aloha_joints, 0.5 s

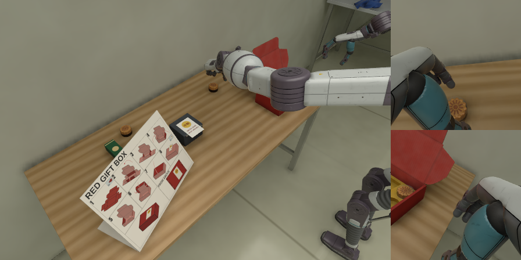R joints 118 79 -120 133 37 -42 74, 563 -273 953, 6 19 -98, 99 12 8, 70, tips 21 13 153, 30 103 155, 6 104 155. L joints 98 35 -96 62 73 -31 57, 978 205 889, 8 -42 -90, -98 -20 0, 49, tips 21 -10 153, 21 -105 154, 9 -55 93. Torso joints 497. Base. Camera 189 1099 1697, 52 -46 -72, -69 -72 -4
[1.712, 0.618, -1.681, 1.089, 1.283, -0.533, 0.995, 0.42, 0.021, -0.010, 0.153, 0.021, -0.105, 0.154, 0.009, -0.055, 0.093, 2.059, 1.378, -2.100, 2.321, 0.646, -0.741, 1.292, 0.59, 0.021, 0.013, 0.153, 0.030, 0.103, 0.155, 0.006, 0.104, 0.155, 0.497, 0.000, 0.000, 0.000]

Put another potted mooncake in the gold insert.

[1.659, 0.545, -1.640, 0.920, 1.397, -0.501, 0.820, 0.41, 0.021, -0.010, 0.153, 0.021, -0.105, 0.154, 0.009, -0.055, 0.093, 2.060, 1.379, -2.100, 2.323, 0.644, -0.741, 1.293, 0.59, 0.021, 0.013, 0.153, 0.030, 0.104, 0.155, 0.006, 0.104, 0.155, 0.496, 0.000, 0.000, 0.000]
